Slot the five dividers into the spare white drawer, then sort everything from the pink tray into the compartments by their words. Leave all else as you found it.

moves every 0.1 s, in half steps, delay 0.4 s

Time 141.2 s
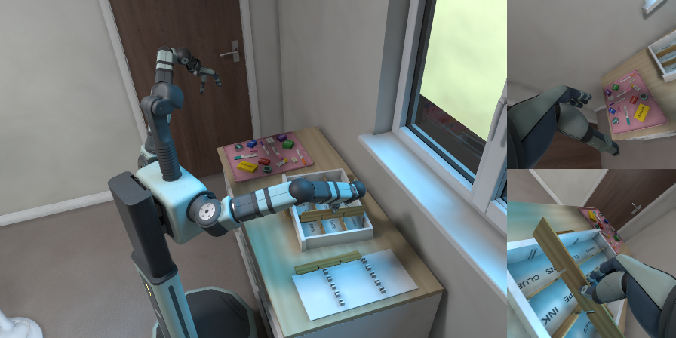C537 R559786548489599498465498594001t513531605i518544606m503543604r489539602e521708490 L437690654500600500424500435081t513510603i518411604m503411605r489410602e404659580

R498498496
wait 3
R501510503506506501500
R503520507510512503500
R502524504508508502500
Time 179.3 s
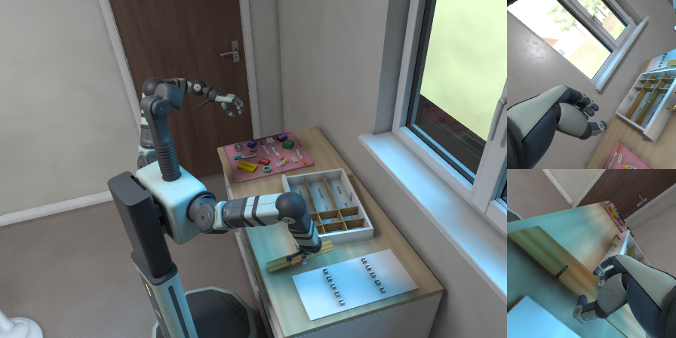C537 R525808507499600500478500598029t514511591i513567591m505537554r492535549e512698461 L464715636542590488412544516020t513477605i518444606m504444605r490444602e392662600

R555498470
R555498470499498497500
R554500472499498497500
R550500474500498500500
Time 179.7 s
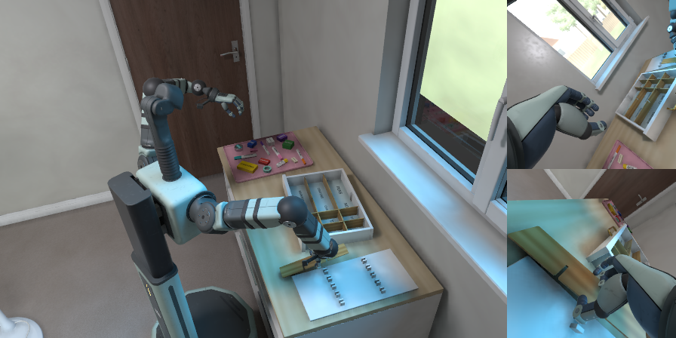C537 R538809501499600500476500597029t514511591i513567591m505537554r492535549e514702460 L465715636542590488412544516020t513477605i518444606m504444605r490444602e392662600

R535506481500498500500
R518512490
R508516495
R501516498i500496499r500501499
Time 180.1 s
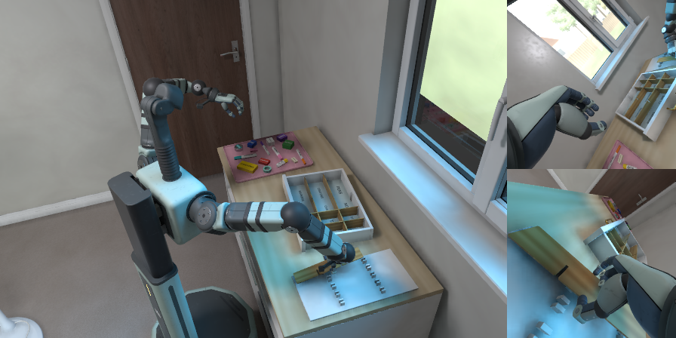C537 R550809494500600500474500597029t514511591i513567591m505537554r492535549e516708459 L465715636542590488412544516020t513477605i518444606m504444605r490444602e392662600

R497510501t500501500i500498500
Rt500499500i500501500r500499500
Rr500499501
Rt499499500
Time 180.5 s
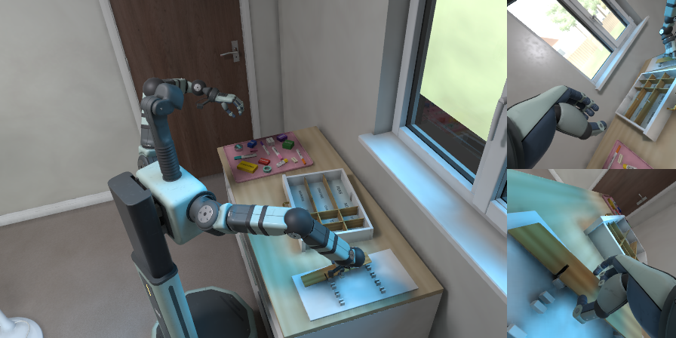C537 R555812492500600500473500596029t514511591i513567591m505537554r492535549e517713460 L465715636542590488412544517020t513477605i518444606m504444605r490444602e392662600

Rt499498500i500502500
Rt500497501i500503502
Rt500493505i500507506m500500501r500500501
Rt500495505i500505506m500499504r500500503
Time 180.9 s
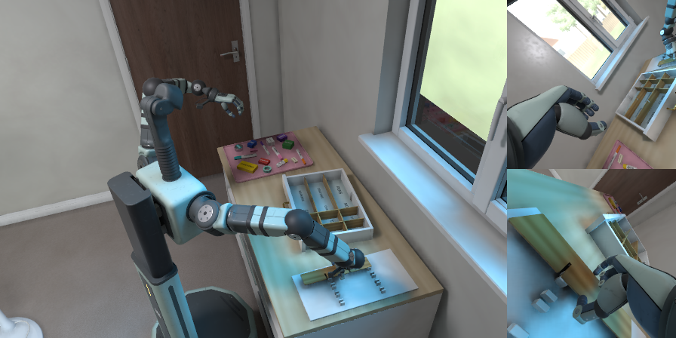C537 R555813492500600500473500596030t513511591i513568591m505537554r492534549e517713460 L464715636542590488412544517020t513477605i518444606m504444605r490444602e392662600

Rm500499506r500499505
Rm500499506
Rm500500504r500500503
Ri500499499r500500502
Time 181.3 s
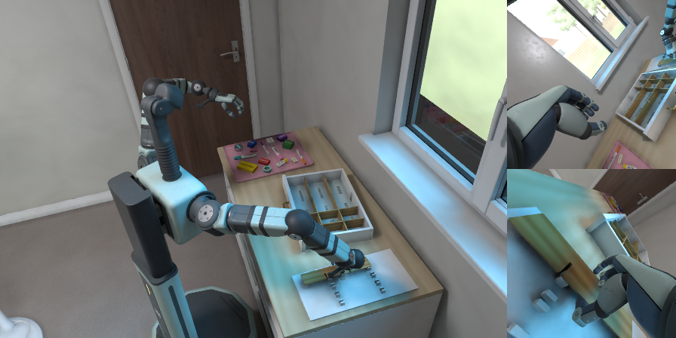C537 R555813492500600500473500596038t513505595i513575596m505537556r492534550e517713460 L465715636542590488412544517020t513477605i518444606m504444605r490444602e392662600

hold
Rm500500501
hold
R497500501
R496504502t500501499i500499499
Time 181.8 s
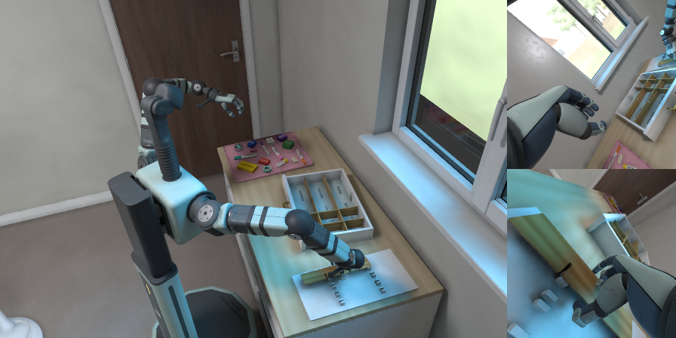C537 R555813492500600500473500596038t513504596i513574597m505536562r492534555e517713460 L465715636542590488412544517020t513477605i518444606m504444605r490444602e392662600

R497504501t500504496i500496495
Rt500505495i500495495
R497498501i500496496
R497498501t500504498i500496499
Rt500501500i500499500
Rt500504500i500497500m500500498r500500499
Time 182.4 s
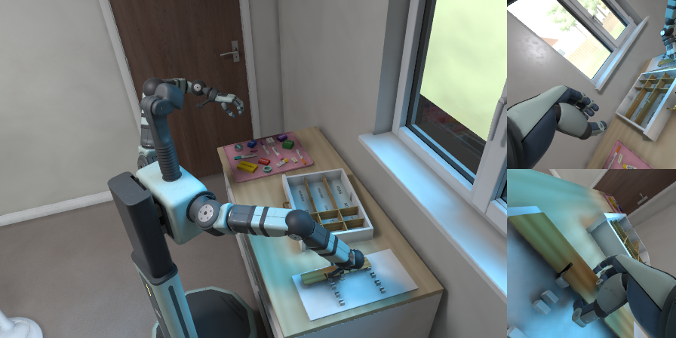C537 R555814492500600500473500596034t513506594i513571594m505536562r492534555e517714460 L465715636542590488412544517020t513477605i518444606m504444605r490444602e392662600

Ri500496499m500500497r500500497
hold
Ri501496499m500500497
Rt500504499m500500497r500500498
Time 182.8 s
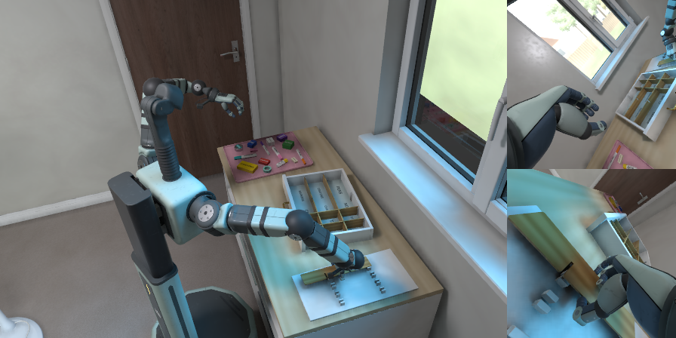C537 R555814492500600500473500596031t513509592i513569592m505536562r492534555e517714460 L465715636542590488412544517020t513477605i518444606m504444605r490444602e392662600

Rr500500498
Rm500500497r500500498
R497494501
R497488501m500500498r500501498
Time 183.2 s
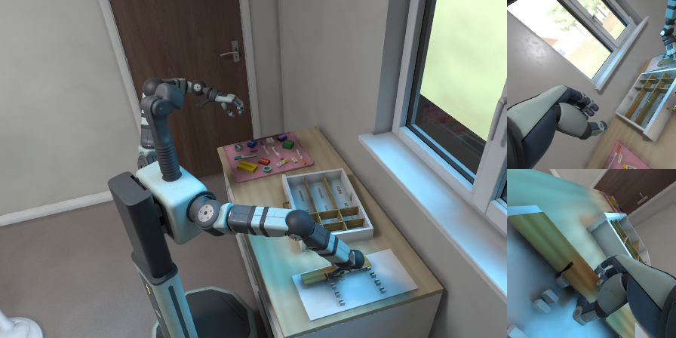C537 R555814492500600500473500596030t513509592i513568591m505536559r492534552e517714460 L465715636542590488412544517020t513477605i518444606m504444605r490444602e392662600

R497482501
R497480501
R497474501
R497468498
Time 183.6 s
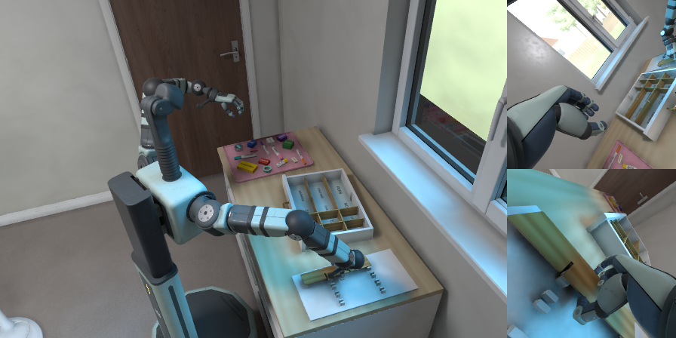C537 R555814492500600500473500596030t513510591i513569591m505537556r492534550e517713460 L465715636542590488412544517020t513477605i518444606m504444605r490444602e392662600

R497468498
R496472500
R497480501
hold
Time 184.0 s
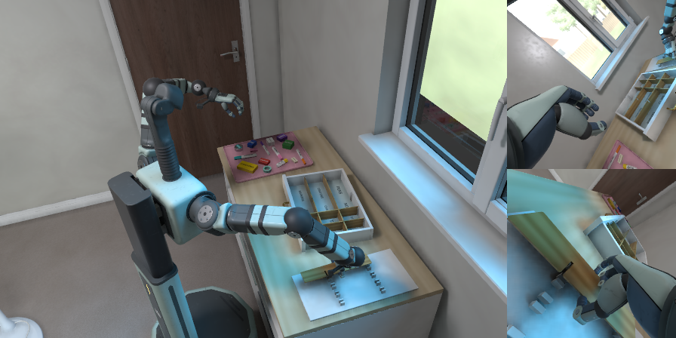C537 R555809492500600500473500596030t513510591i513569591m505536555r492535549e516709459 L465715636542590488412544517020t513477605i518444606m504444605r490444602e392662600

hold
R495482504
R493464508
R489448514500498500500
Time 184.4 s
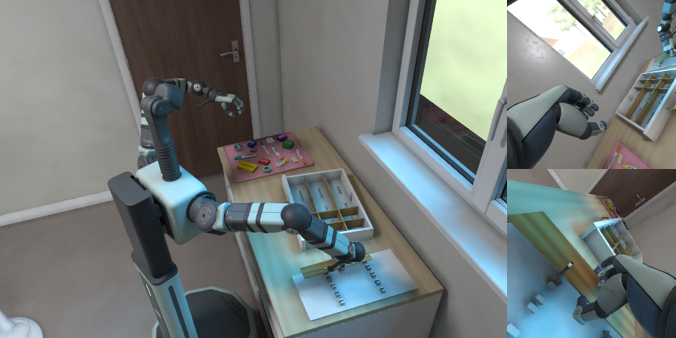C537 R555804492500600500473500596030t513510591i513569591m505536555r492535549e515706459 L464715636542590488412544517020t513477605i518444606m504444605r490444602e392662600

R486440520502498501500m500501499r500501499
R483438525503498502500e480464495
R480442530503498502500e480466495
R476448537505496503500
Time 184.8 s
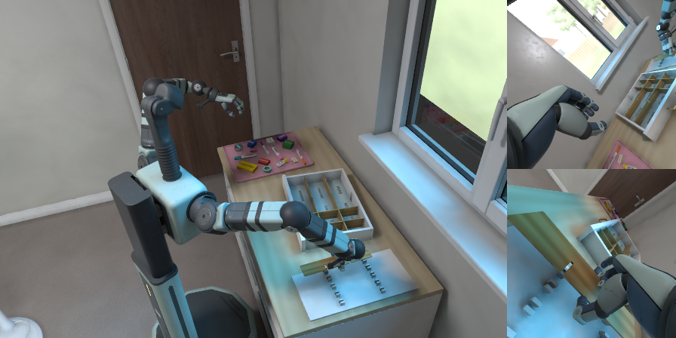C537 R554799493500600500473500596030t513510591i513569591m505536555r492535549e513701459 L465715636542590488412544517020t513477605i518444606m504444605r490444602e392662600

R473452545507496504500
R470458550510494506500
R468466553510494506500
R467474555510494506500
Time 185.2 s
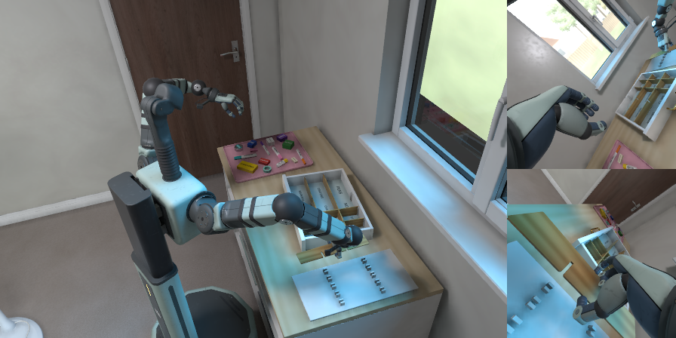C537 R551786500498600502471497596030t513510591i513569591m505537554r492536548e508693459 L464715636542590488412544517020t513477605i518444606m504444605r490444602e392662600

R465480558513492505500 L497500498
R464482560515492506500 L500504493499506497500
R465484558514494508500 L502508485499510495500e490508520
R465484558512494507500 L505514475496516491500e484512527
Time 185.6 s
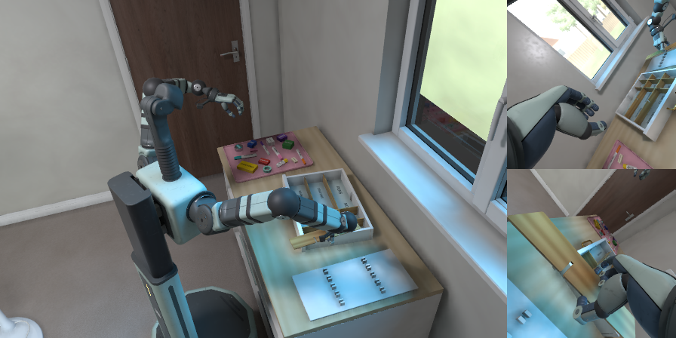C537 R544778511494599509468489594030t513510591i513569591m505537554r492536548e507690459 L465715636542590488412544516020t513477605i518444606m504444605r490444602e392662600

R465484558513492505500 L508518467494520490500e484516535
R465484558513492505500 L510520464494522490500e486520538
R467484559512494507500 L510520464496522488500e488524539
R465484558512494507500 L508520463496522488500e493528540
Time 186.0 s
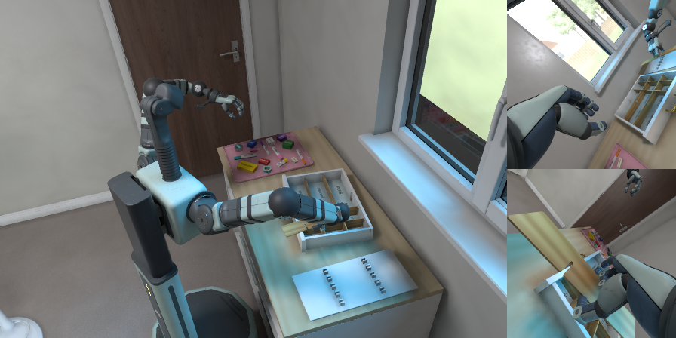C537 R537775525488598518464478591030t513510591i513569591m505537554r492536548e508692460 L465717634544588484414546521020t513477605i518444606m504444605r490444602e390663603

R465484558515492506500 L509520461494524490500e502528539
R465484558515492506500 L511520462494524490500e505530538
R465484558513494505500 L512522465496522488500e504534540
R465484558513494505500 L510522464496522488500e504536540
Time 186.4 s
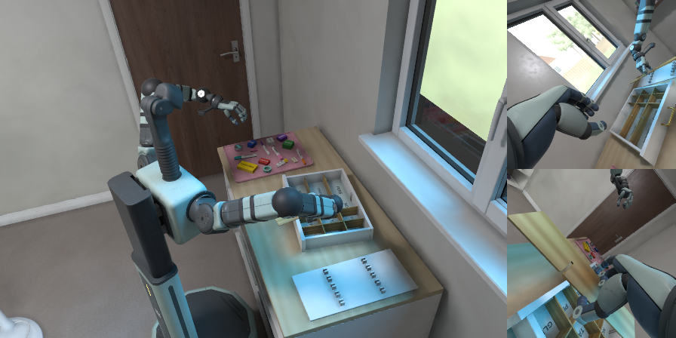C537 R530772538482595526460468586030t513510591i513569591m505537554r492536548e511694463 L468721626548584473423554533020t513477605i518444606m504444605r490444602e387668611

R465484558512492507500 L510520464494522490500e507538539
R465484558512492507500 L510520464494522490500e510542538
R467484559513494505500 L511520462496522488500e514542534
R467484559515494506500 L513522463497520489500e526538527
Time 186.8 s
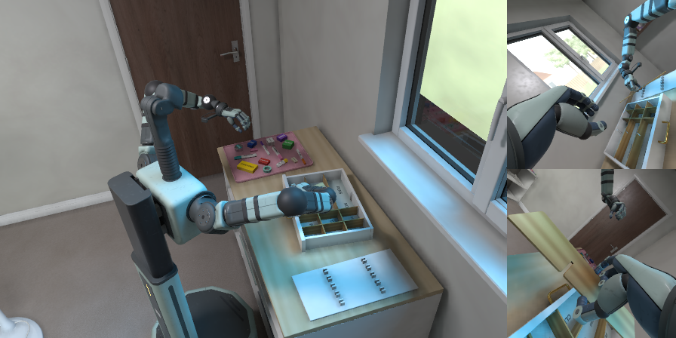C537 R522768552476591535457458580030t513510591i513569591m505537554r492536548e515697468 L471726617549579462434562544020t513477605i518444606m504444605r490444602e388675619

R465484558515492506500 L513524466498516492500
R466486557512492507500 L514524469498512496500
R466486557512494507500 L514522473498506496500
R465486558513494505500 L512522479499502497500
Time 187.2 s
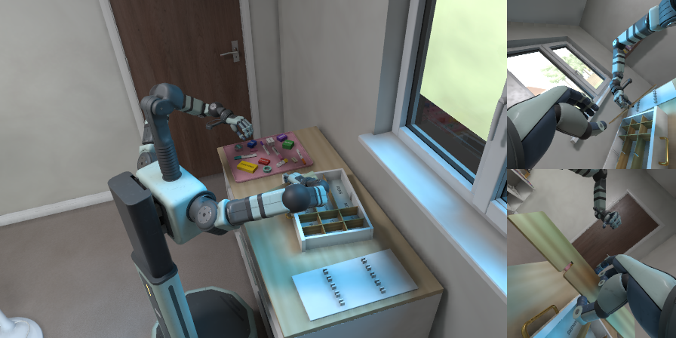C537 R515765566469586542455448573030t513510591i513569591m505537554r492536548e518701476 L474731609547573451448568551020t513477605i518444606m504444605r490444602e391683626

R465484558515494506500 L512522479500502500500
R465484558515492506500 L512522479
R467486555513492505500 L512522479
R472488546509496505500 L511520481
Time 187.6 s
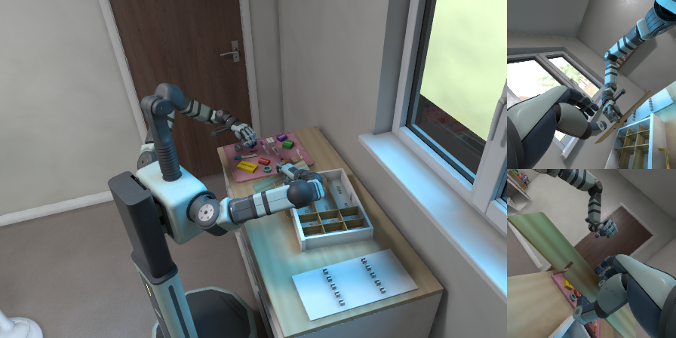C537 R507762579462579548454439565030t513510591i513569591m505537554r492536548e520705486 L478736603546571446454571554020t513477605i518444606m504444605r490444602e397686627

R481490533507498504500 L509518485
R488494516 L504510489
L500502496
hold
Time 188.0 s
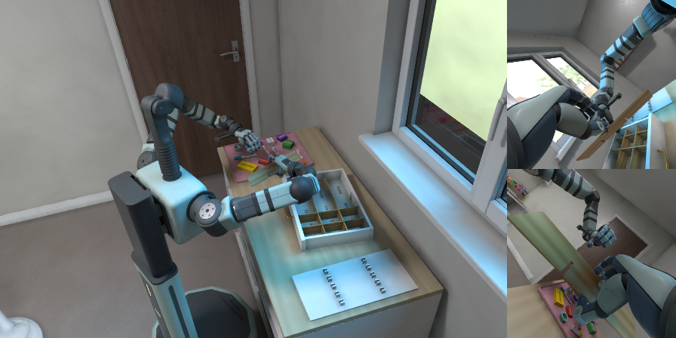C537 R500759592456573553454431556030t513510591i513569591m505537554r492536548e521710496 L481741598546571446454571554020t513477605i518444606m504444605r490444602e402688627

hold
hold
hold
hold
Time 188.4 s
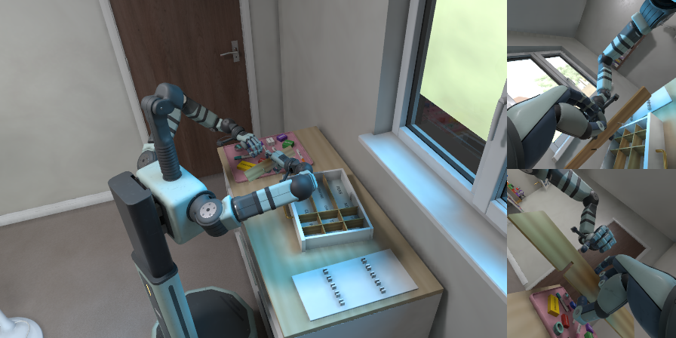C537 R498758596455571554454429554030t513510591i513569591m505537554r492536548e521711498 L482743597546571446455571554020t513477605i518444606m504444605r490444602e403689627

L498498496
R499498497 L498496496
hold
hold
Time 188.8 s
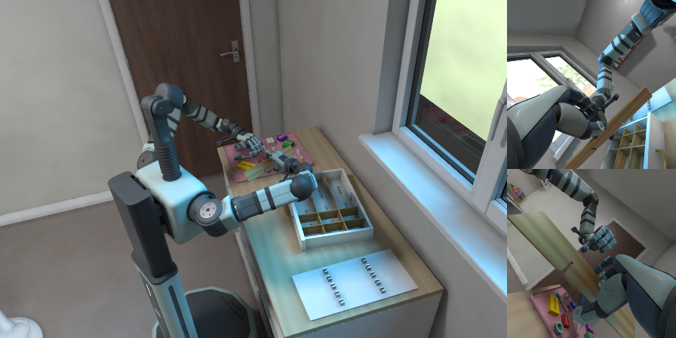C537 R498758596455571554454429554030t513510591i513569591m505537554r492536548e521711498 L482743597546571446454571554020t513477605i518444606m504444605r490444602e403689627

hold
L500508493
L503516488498498499500
L505518484
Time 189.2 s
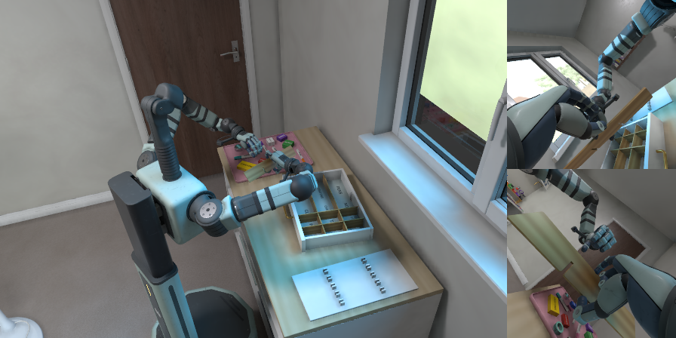C537 R499758596455571554454429554030t513510591i513569591m505537554r492536548e521711498 L482743597546571446454571554020t513477605i518444606m504444605r490444602e403688627

L506518485
L506518485
L506516485
L508514486
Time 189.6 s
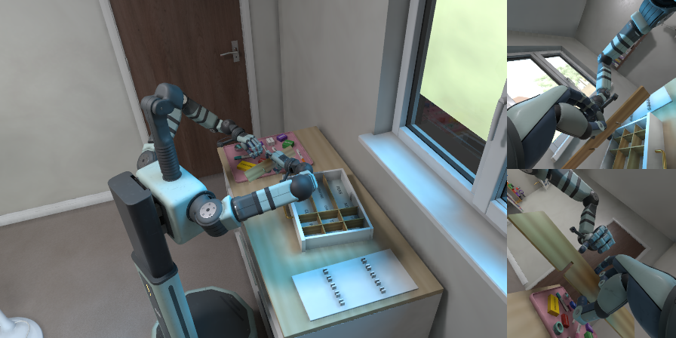C537 R499758596455571554454429554030t513510591i513569591m505537554r492536548e521711498 L483745595546570446454571553020t513477605i518444606m504444605r490444602e405690627

Rt501504500i500495499 L508514486
L507514488
L506510490
L502506492
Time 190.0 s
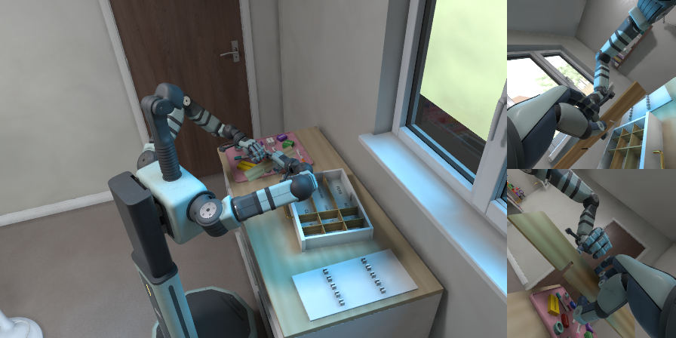C537 R499758596455571554454429554030t513510591i513569591m505537554r492536548e521711498 L485749592546570446454571553020t513477605i518444606m504444605r490444602e409692627

hold
L498498499
Lt500498500i500502500m500502500r500502500
Lt500495500i500506500m500505500r500505500
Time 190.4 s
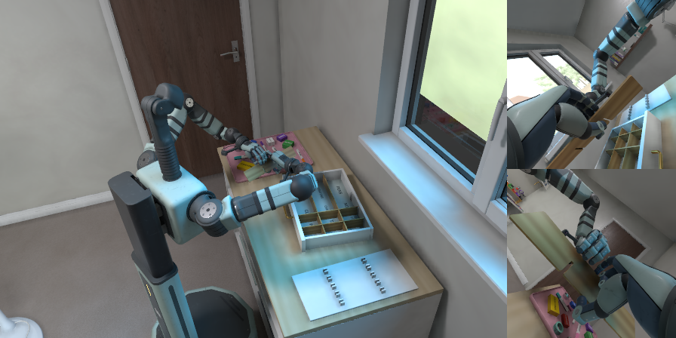C537 R499758596455571554454429554030t514510592i513568591m505537554r492536548e521711498 L487752590546570446454571553020t513477605i518444606m504444605r490444602e411693626

Lm500505500r500505500
Lt500495500i500506500m500505500r500505500
Lt500495500i500506500m500505500r500505500
Li500506500m500505500r500505500
Lt500495500i500507500m500505500r500505500
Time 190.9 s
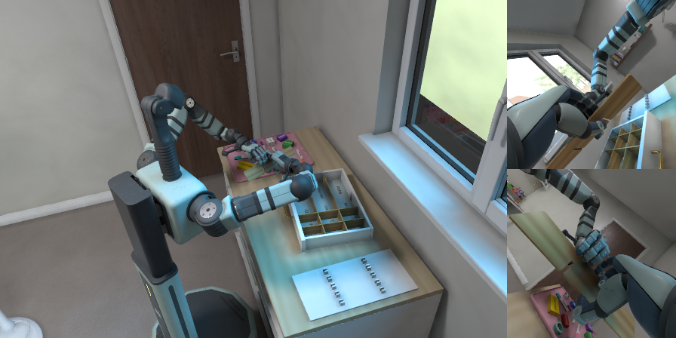C537 R499758596455571554454429554030t514510592i513568591m505537554r492536548e521711498 L487752590546570446454571553015t513475605i518447606m504447605r490447602e411693626

Lt500495500m500506500r500505500
Lt500498499i500502499m500501499r500506500
Lt500494497i500504498r500502499
Lt501489495i499505497m500501498r500503499
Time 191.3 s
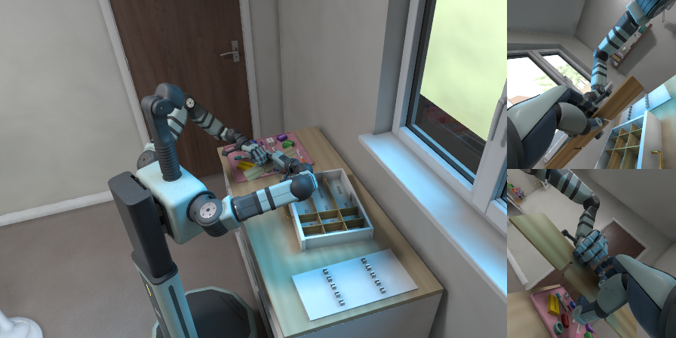C537 R499758596455571554454429554030t514510592i513568591m505537554r492536548e521711498 L487752590546570446454571553004t513470605i518454606m504453606r490452602e411693626

Lm500502499r501503498
Lt501490497r501503499
Li500506498
hold
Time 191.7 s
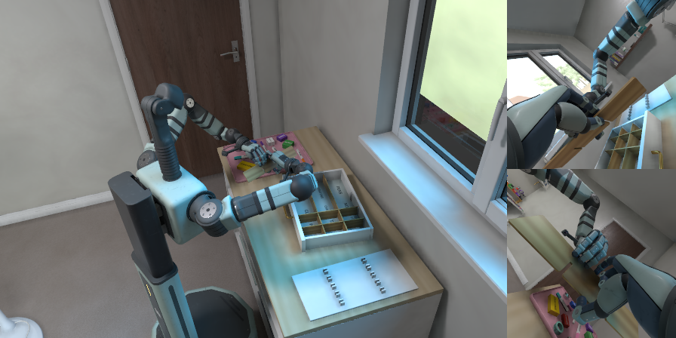C537 R499758596455571554454430554030t514510592i513568591m505537554r492536548e521711498 L487752590546570446454571553001t513469604i518456605m503454605r489455603e411693626

hold
Rt499503499i500497499
Rt500501500i500499500
Rt500500501i500501500
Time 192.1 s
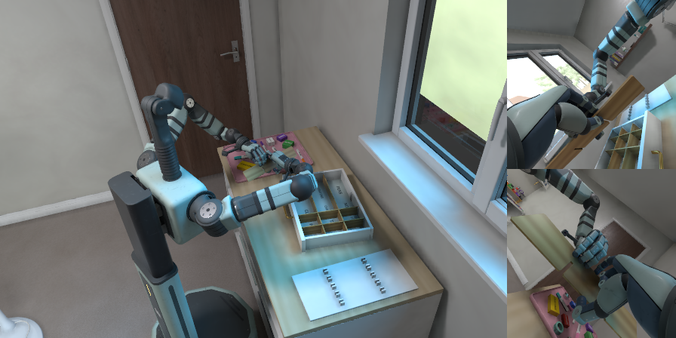C537 R498758596455571554454430554030t514510592i513568591m505537554r492536548e521711498 L487752590546570446454571553000t513468604i517456605m503455605r490455603e411693626

Rt501499501
Rt502499501i500501500
Rt500498502i500502501
R497500498t499494506i500506507m500499504r500499504
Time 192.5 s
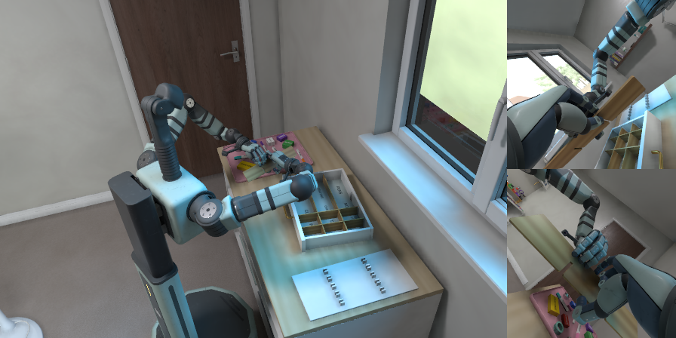C537 R498758596455571554454430554031t514510592i513569591m505537554r492536548e521711498 L487752590546570446454571553000t513468604i518456605m503455605r490455603e411693626

Rt498491509i500509510m500500505
Rt501491510i500509511m500500505r500499505
Rt499495506m500500505r500499504
Rr500499503
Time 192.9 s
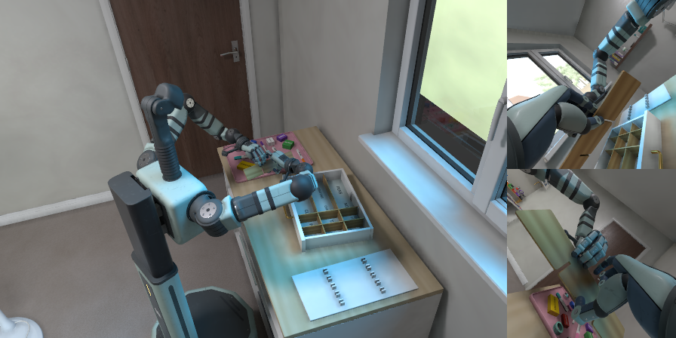C537 R499758596455571554454429554034t515508594i513570592m505537554r492536548e521711498 L487752590546570446454571553000t513468604i518456605m503455605r490457602e411693626

Rr500500502
Rm500500501
Rr500500501
R499496497
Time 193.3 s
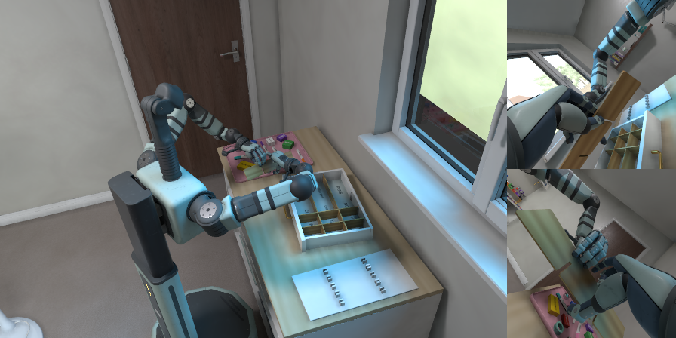C537 R498758596455571554454429554048t514498604i513581604m505537560r492534554e521711498 L487752590546570446454571553000t513468604i518456605m503455605r490457602e411693626

R506488490
R511478481
R514470476
R519466472
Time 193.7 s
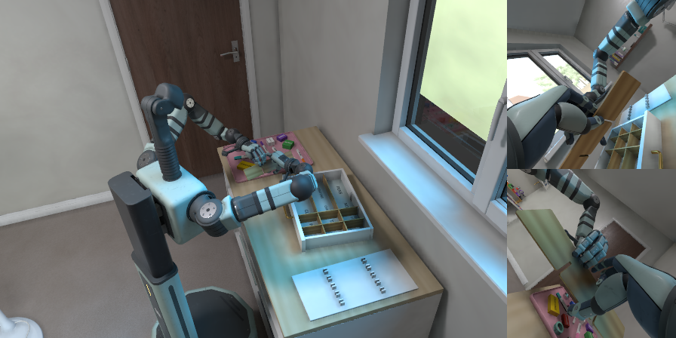C537 R498758596455571554454429554047t513499604i513581604m505537562r492534555e521711498 L487752590546570446454571553000t513468604i518456605m503455605r490457602e411693626

R522462471
R522462471t500497501i500502501
R523466469500502500500t500494500i500505500
R523470465497506501500t500492499i500508499
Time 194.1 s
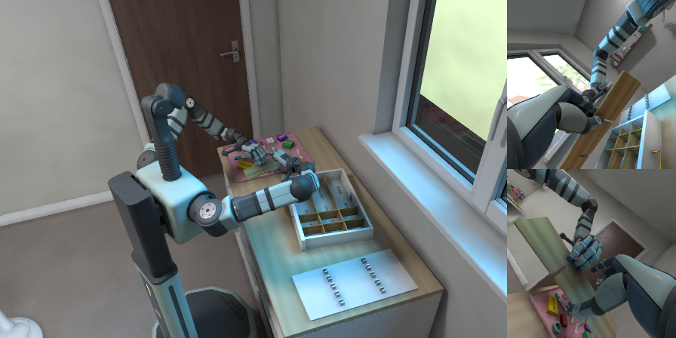C537 R502753592455571554455429554047t513499604i513581604m505537562r492534555e521708493 L487752590546570446454571553000t513468604i518456605m503455605r490457602e411693626

R524478461492516502500
R521486457487524502500t500496499e488478439 L496498500
R518496457485528502500 L495498504503500502500
R516504461485530502500 L494498510509498508500
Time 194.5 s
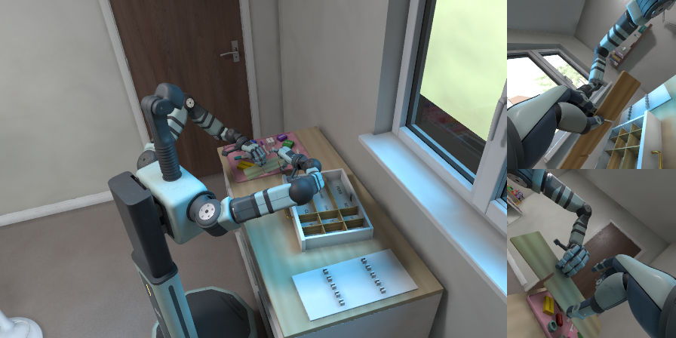C537 R507745585455571555455430555053t513494605i512584605m505537562r492534555e520705485 L487752590546570446454571553000t513468604i518456605m503455605r490457602e411693626

R515506463484530504500 L492500514513498513500
R515506463484530504500 L490500517515498514500
R515508463485532502500 L490500520517498515500
R515508463485532502500 L490500520517498515500
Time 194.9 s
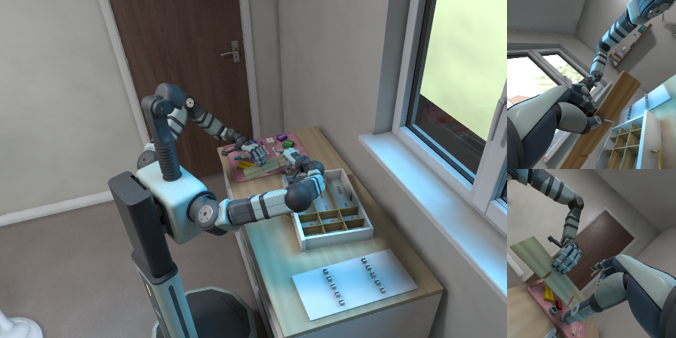C537 R512743576464575555468435569061t513490603i512590604m505537562r492534555e516699471 L487752591545572447453569554000t513468604i518456605m503455605r490457602e410691625

R515506463485530502500 L491500518517498515500
R515506463484530504500 L491500518517498515500
R515506463484532504500 L490500520517498515500
R515506463483532501500 L490500520517498515500
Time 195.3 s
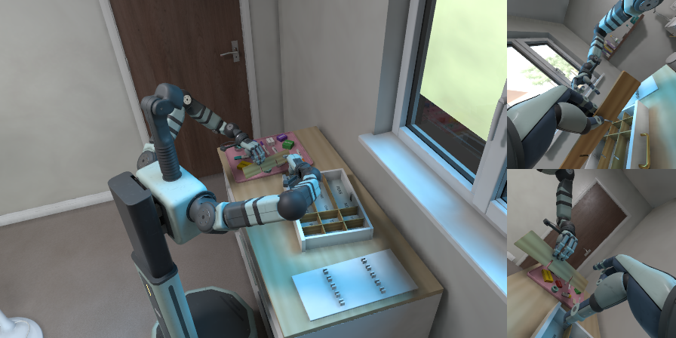C537 R517746568475581553488443581061t513489603i512590604m505537562r492534555e511696459 L485753595538582457445557561000t513468604i518456605m503455605r490457602e409684621

R515506463483530501500 L489500519517498515500
R517506464484530504500e480496474 L490500517517498515500
R516508465484532504500e493526468 L491500518517498515500
R516506465485532502500e504554465 L493500519517496515500
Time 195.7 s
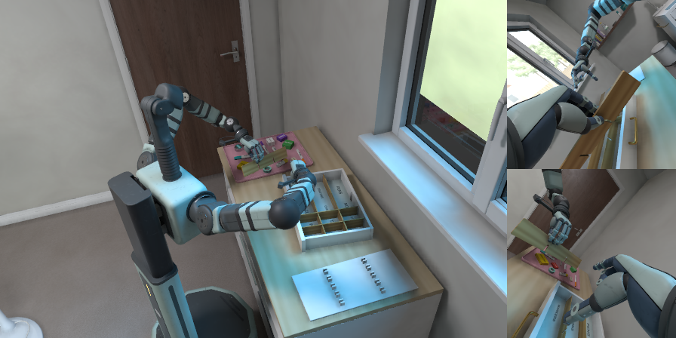C537 R521747559484586548510453588061t513489603i512590604m505537562r492534555e505694451 L483754600528591469438542566000t513468604i518456605m503455605r490457602e409679616

R517506464485530502500e505550475 L491500518517496515500
R518508462482530503500e503528488 L489502519516498516500
R515508463482532503500e502510497 L490500520516498516500
R514506464482532503500e501496503 L490500520517498515500
